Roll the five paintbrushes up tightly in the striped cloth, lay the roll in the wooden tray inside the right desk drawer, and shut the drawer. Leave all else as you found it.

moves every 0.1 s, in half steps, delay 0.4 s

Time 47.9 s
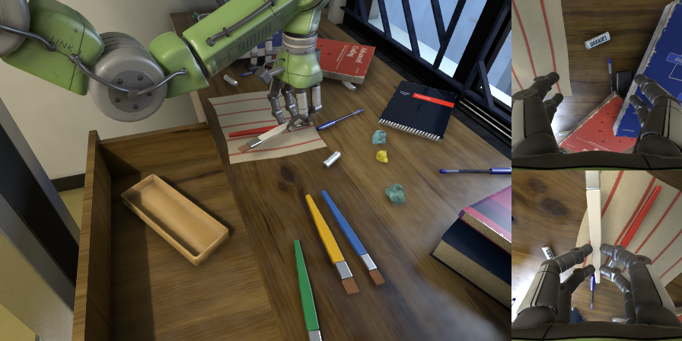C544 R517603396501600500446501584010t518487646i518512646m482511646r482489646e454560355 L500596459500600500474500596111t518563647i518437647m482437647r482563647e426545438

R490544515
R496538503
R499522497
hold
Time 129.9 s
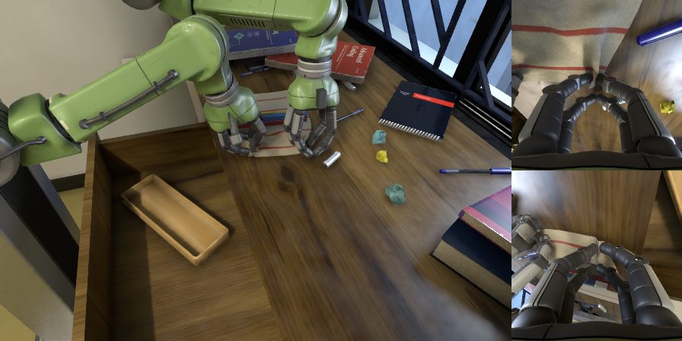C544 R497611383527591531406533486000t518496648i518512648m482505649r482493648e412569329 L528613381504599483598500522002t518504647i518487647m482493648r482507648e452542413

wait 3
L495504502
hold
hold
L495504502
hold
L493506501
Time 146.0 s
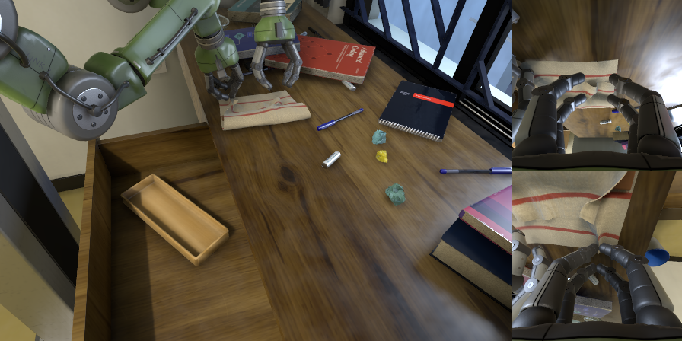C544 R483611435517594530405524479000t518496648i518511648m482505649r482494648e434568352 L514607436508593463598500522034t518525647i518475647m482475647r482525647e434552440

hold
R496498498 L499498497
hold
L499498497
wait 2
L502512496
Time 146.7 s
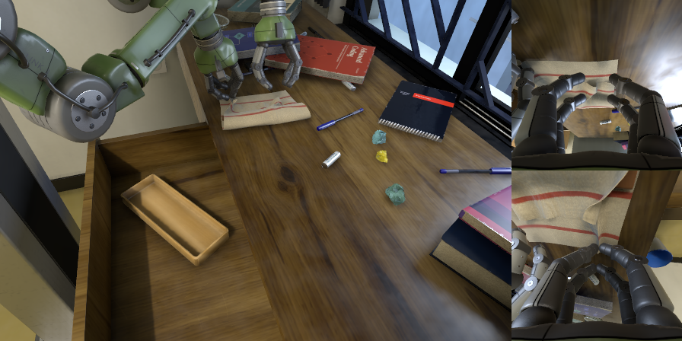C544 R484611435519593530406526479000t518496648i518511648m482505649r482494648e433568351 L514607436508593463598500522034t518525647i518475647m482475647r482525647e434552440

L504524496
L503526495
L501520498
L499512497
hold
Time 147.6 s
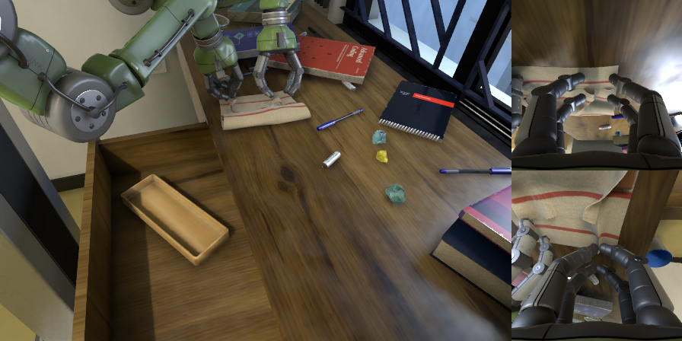C544 R483611435519593530406526479000t518496648i518511648m482505649r482494648e433568351 L515612435508593463598500522034t518525647i518475647m482475647r482525647e435553440

L490502497t500495500m500505500
L490502497t500495500i500504500m500505500r500495500
L492502498t500495500i500504500m500505500r500495500
L492502498t500495500i500504500m500505500r500495500
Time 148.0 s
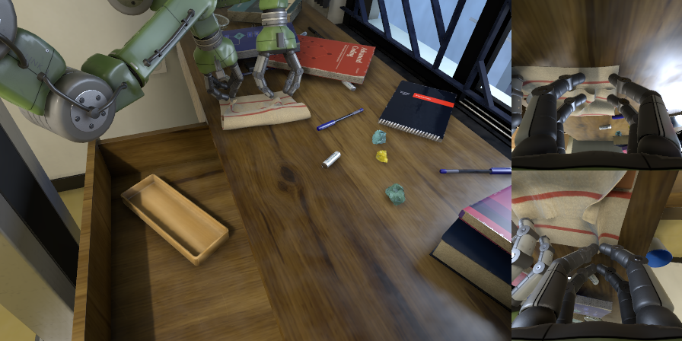C544 R483611435519593530406526479000t518496648i518511648m482505649r482494648e433568351 L515612435508593463598500522032t518524647i518476646m482477647r482524647e435553439

L490502497t500495500i500504500m500505500r500495500
L490502497t500495500i500504500m500505500r500495500
L490502497t500494500i500504500m500505500r500495500
L488502496t500494500i500504500m500505500r500495500
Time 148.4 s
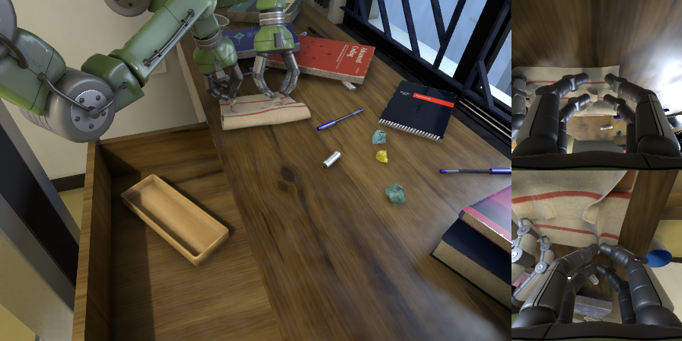C544 R483611435519593530406526479000t518496648i518511648m482505649r482494648e433568351 L514612435508593464598500522020t518517647i518481646m482483647r482517647e433554439

L488502496t500494500i500504501m500506500r500495500
Lt501494500i500504501m500506500r500495500
L495502497t501494500i500505500m500506500r500495500
Lt500494500i500505500m500506500r500495500
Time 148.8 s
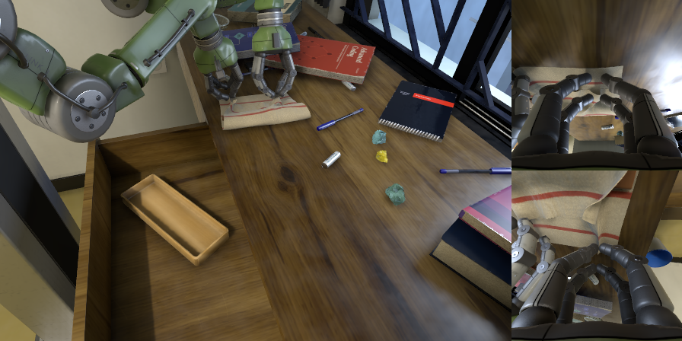C544 R483611435519593530406526479000t518496648i518511648m482505649r482494648e433568351 L513612434509593464598499522011t518512647i518485646m482488647r482513647e432555439

Lt500494500i500506500m500506500r500494500
L496504498i500506500m500506499r500493499
Li500507499r500492498
Li500508499r500493498
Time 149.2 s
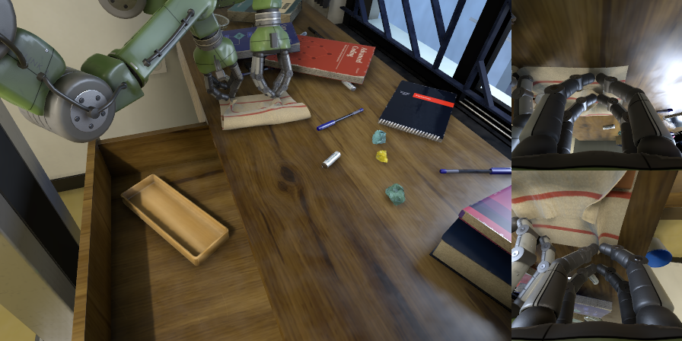C544 R483611435519593531406526479000t518496648i518511648m482505649r482494648e433568351 L512612434508593464598500522000t518505647i518490647m482494647r482508647e431555439

Lt500496498i500505498m500506497r500494497
Lt500492496i500510496m500512495r500489495
Lt500489494i500515493m500517492r500484492
Lt500487493i500518491m500519490r500481490
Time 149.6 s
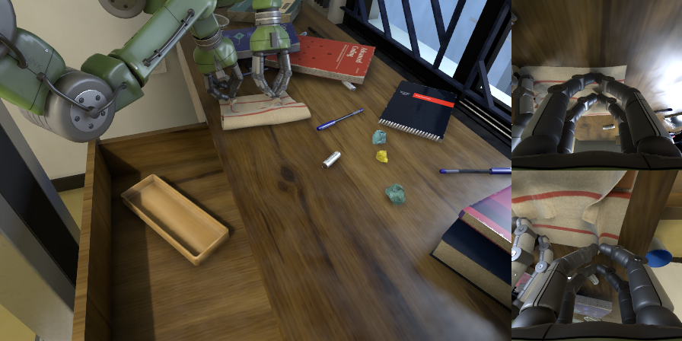C544 R483611435519593531406526479000t518496648i518511648m482505649r482494648e433568351 L512612434508593464598500522000t518503648i518491648m482494649r482507649e431555439

L497502496r500481491
L498500495t500488494i500517492
L499498493
L499494493
L501484489
L501476485
L499482488
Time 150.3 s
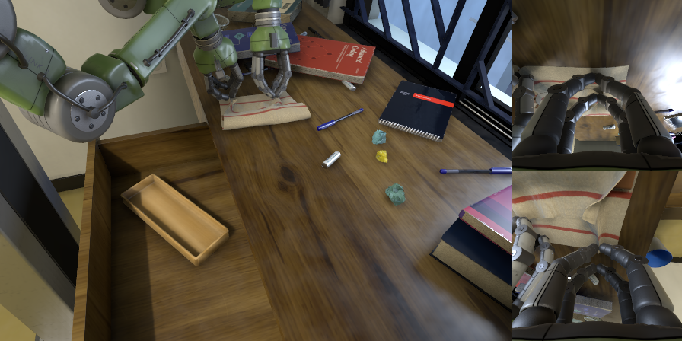C544 R483611435519593530406526479000t518496648i518511648m482505649r482494648e433568351 L511612434508593464598500522000t518502647i518492647m482496648r482506648e431555439

hold
Lt500502499i500503499m500500498r500498498
hold
hold
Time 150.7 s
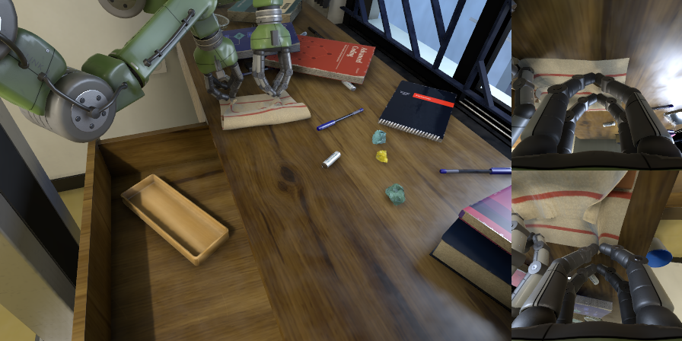C544 R483611435519593530406526479000t518496648i518511648m482505649r482494648e433568351 L512609432508593463598500522000t518502647i518492648m482496648r482506648e431554438

Lt500496499i500506498m500506498r500494498
Lt500495498i500508497m500508497r500493497
Li500507497m500507497
Lt500497498i500505498m500505498r500495498
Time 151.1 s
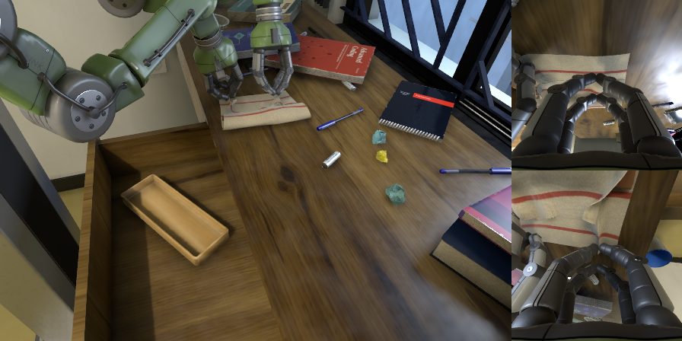C544 R483611435519593530406526479000t518496648i518511648m482505649r482494648e433568351 L512609432508593463598500522000t518505647i518492648m482493648r482507648e431554438

hold
Li500506498
Lt500496498i500506497m500506497r500494497
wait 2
Li500506497
Lt500497499i500505498m500505498r500495498
Lt500505499i500497499m500496499r500504499
Lt500516500i500486500m500485500r500515500
Lt500520500i500481500m500481500r500520500
Lt500515500m500484500
Lr500509500
Lt500501500i500497500m500497500r500503500
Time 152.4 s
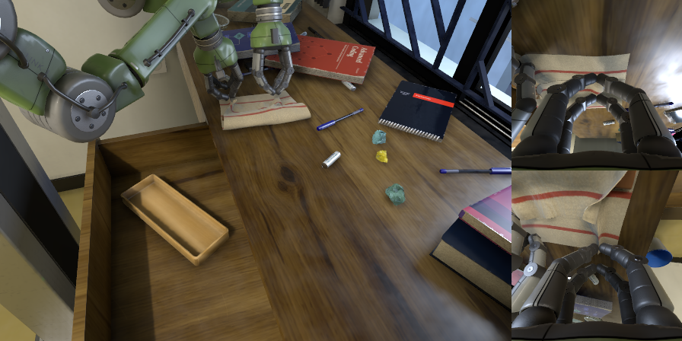C544 R483611435519593530406526479000t518496648i518511648m482505649r482494648e433568351 L512609432508593463598500522000t518508646i518492646m482492647r482508646e431554438

hold
L502498501503500499500
L507500508510500503500i500501500m500501500r500499500
L512500512516500503500
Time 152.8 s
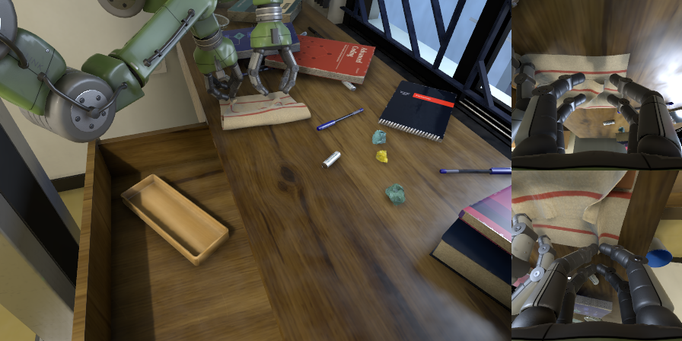C544 R483611435519593530406526479000t518496648i518511648m482505649r482494648e433568351 L512609432508593463598500522036t518526646i518474647m482474647r482526647e431554438

L513498513516500503500
L511502510513500502500
L504510504
L500516500
L498518499502500501500
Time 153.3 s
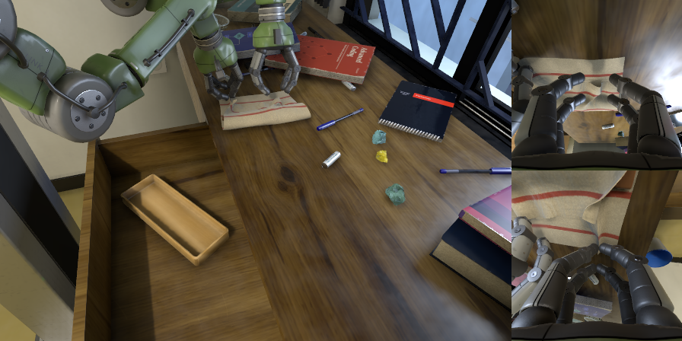C544 R483611435519593530406526479000t518496648i518511648m482505649r482494648e433568351 L513609433507595469598500522035t518525647i518475647m482475647r482525647e433553437

L498514499
hold
hold
L495502497t500498500i500502500m500502500r500498500
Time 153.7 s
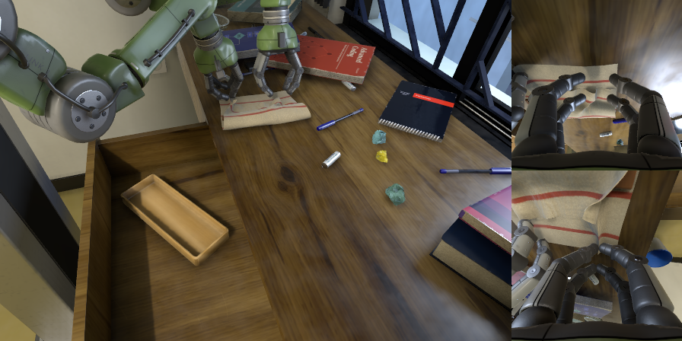C544 R483611435519593530406526479000t518496648i518511648m482505649r482494648e433568351 L515611435506596474598500522034t518525647i518475647m482475647r482525647e435553437

L492502498t500493500i500507500m500508500r500492500
L492502498t500496500i500502500m500502500r500498500
L492502498t500495499i500507499m500507498r500493498
L490502497t500492497i500513496m500512496r500488496
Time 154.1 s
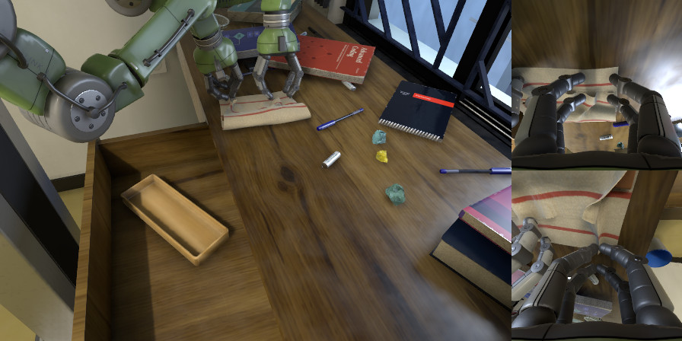C544 R483611435519593531406526479000t518496648i518511648m482505649r482494648e433568351 L515613435505597475598500521034t518525647i518475646m482475647r482525647e436553437

L490502497t500490496i500514495m500514495r500486495
L493500496t500492498
L495498497t500495499i500506498m500506498r500494498
L495498497t500500501i500500501m500500501r500500501
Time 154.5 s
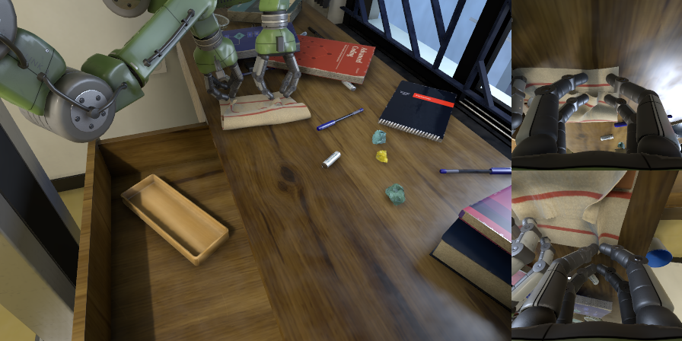C544 R483611435519593531406526479000t518496648i518511648m482505649r482494648e433568351 L514613435505597475598500521019t518518646i518483645m482484645r482516645e434554437

Lt500502502i500496503m500497503r500503503
Li500496503
Lt500500501i500498502m500499501r500501501
Lm500501500
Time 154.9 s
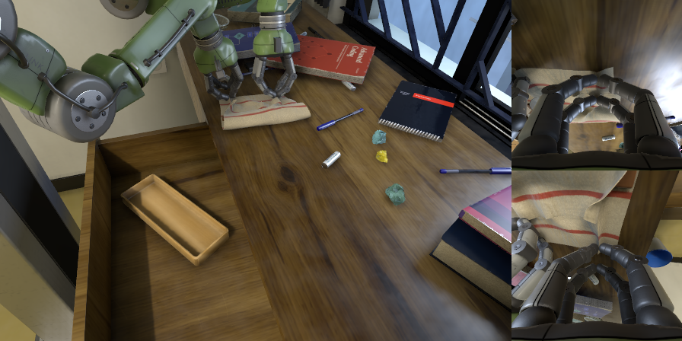C544 R483611435519593530406526479000t518496648i518511648m482505649r482494648e433568351 L513613434505597475598500521001t518510643i518493642m482493642r482507642e433554437

Li500501500m500501500r500499500
hold
Li500501500
hold
L503500499i500499501m500499501r500501501
L508502502t500501501m500498501r500502501
L514502503i500498501
L514500503
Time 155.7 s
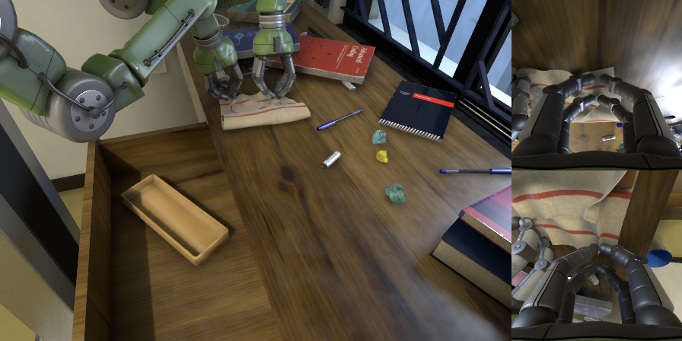C544 R483611435519593530406526479000t518496648i518511648m482505649r482494648e433568351 L512613434505597475598500521005t518511645i518491645m482491645r482509645e433554436

L510492503
L503486499t500502501
L498486499m500499501r500501501
Lt500503501i500497501m500496501r500504501
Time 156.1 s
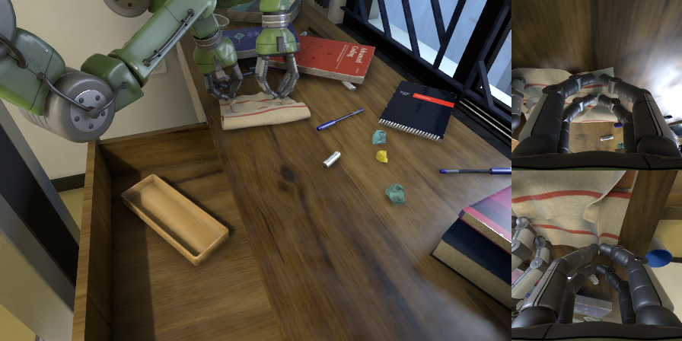C544 R483611435519593531406526479000t518496648i518511648m482505649r482494648e433568351 L515613435505597475598500521006t518510645i518489645m482490645r482511645e435554437

hold
hold
Lt500503500i500497500m500497500r500503500
Lt500508500i500492500m500492500r500508500
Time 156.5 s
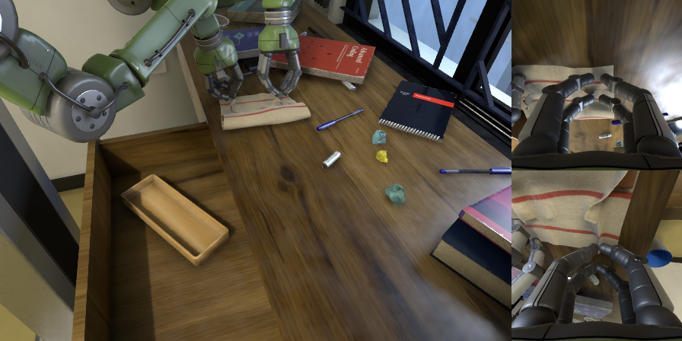C544 R484611435519593530406526479000t518496648i518511648m482505649r482494648e433568351 L516611435505597475598500522008t518512646i518488646m482489646r482511646e436553437

Lt500510500i500490500m500490500r500510500
hold
Li500495500m500495500
hold
